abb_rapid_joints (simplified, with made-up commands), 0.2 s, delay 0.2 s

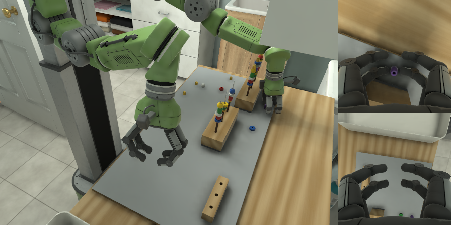R joints 14 -13 87 40 112 133 -80, 513 -386 208, 6 -33 -94, -98 -18 0, 24, tips 18 -21 130, 18 20 131, -18 20 130, -18 -20 130. L joints -2 50 10 16 153 80 -89, 706 188 16, 16 6 -99, 35 -94 0, 22, tips 18 19 131, 18 -19 131, -18 -19 131, -18 19 131. Torso joints 791. Base. Camera 713 -689 649, -36 68 -64, 88 47 0
T_ROB_R: MoveAbsJ [14.1,-12.6,86.8,40.5,112.1,133.3,-79.8], v10, fine, tool0;
T_ROB_R: g_MoveTo 24.4;
T_ROB_R: Set_thumb [18.3,-20.6,130.2];
T_ROB_R: Set_index [18.4,19.9,130.5];
T_ROB_R: Set_middle [-18.4,19.9,130.5];
T_ROB_R: Set_ring [-18.4,-20.2,130.3];
T_ROB_L: MoveAbsJ [-2.4,50.5,10.2,16.4,152.7,80.4,-88.9], v10, fine, tool0;
T_ROB_L: g_MoveTo 22.4;
T_ROB_L: Set_thumb [18.4,19.4,130.9];
T_ROB_L: Set_index [18.4,-18.9,130.6];
T_ROB_L: Set_middle [-18.4,-19.0,130.8];
T_ROB_L: Set_ring [-18.4,18.9,130.5];
Set_torso [791.2];
Set_base [0.0,0.0,0.0];

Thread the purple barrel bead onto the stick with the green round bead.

T_ROB_R: Set_thumb [18.3,-20.7,130.3];
T_ROB_R: Set_index [18.4,20.0,130.5];
T_ROB_R: Set_middle [-18.4,19.9,129.9];
T_ROB_R: Set_ring [-18.4,-20.3,129.7];
T_ROB_L: MoveAbsJ [-2.5,50.3,10.2,16.5,152.8,80.1,-88.8], v10, fine, tool0;
T_ROB_L: g_MoveTo 15.7;
T_ROB_L: Set_thumb [18.4,15.4,130.9];
T_ROB_L: Set_index [18.4,-14.9,130.6];
T_ROB_L: Set_middle [-18.4,-15.0,130.8];
T_ROB_L: Set_ring [-18.4,14.9,130.5];
Set_base [-0.1,0.1,0.0];
